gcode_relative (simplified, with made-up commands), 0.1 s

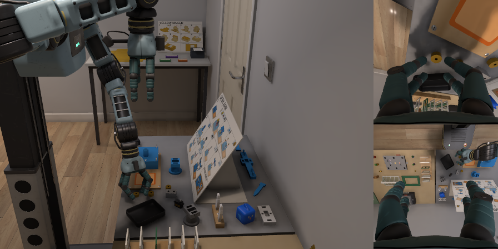R 343 -338 1291, 0 0 -100, 0 100 0, 112, tips 19 -66 131, 19 66 131, -19 66 131, -19 -66 131. L 297 -147 829, 14 -31 -94, 91 41 0, 31, tips 19 23 131, 19 -24 131, -19 -24 131, -19 24 131. Base. Camera 388 -1146 1572, 7 90 -43, 100 -7 2

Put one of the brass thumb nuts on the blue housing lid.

T2 G91 G1 X0.0 Y0.0 Z0.0 A0.0 B0.0 C0.0 S22.3
T2 M100 (thumb) 0.0 -1.3 0.0
T2 M100 (index) 0.0 1.1 0.0
T2 M100 (middle) 0.0 1.2 0.0
T2 M100 (ring) 0.0 -1.2 0.0
